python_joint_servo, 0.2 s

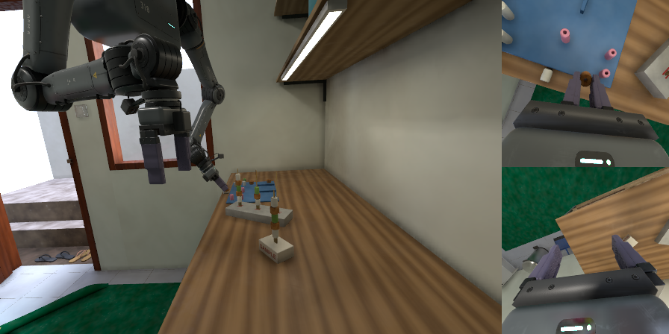R joints -33 -5 9 131 5 -98 -14, 239 -290 298, 0 0 -100, 0 100 0, 94. L joints 10 43 -122 77 59 -44 -83, 129 340 59, 56 15 -82, 33 -94 5, 21. Torso joints 734. Base. Camera 488 -696 394, -20 96 -21, 98 20 -6
right.servo_j([-0.570, -0.084, 0.149, 2.291, 0.081, -1.715, -0.253])
right.gripper.move(0.094)
left.servo_j([0.173, 0.746, -2.127, 1.347, 1.024, -0.772, -1.453])
left.gripper.move(0.021)
torso.move(0.734)
base.move(0.000, 0.000, 0.000)

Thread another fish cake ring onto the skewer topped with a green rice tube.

right.servo_j([-0.570, -0.083, 0.149, 2.289, 0.081, -1.713, -0.252])
left.servo_j([0.257, 0.831, -2.096, 1.581, 0.994, -0.902, -1.499])
left.gripper.move(0.020)
torso.move(0.735)
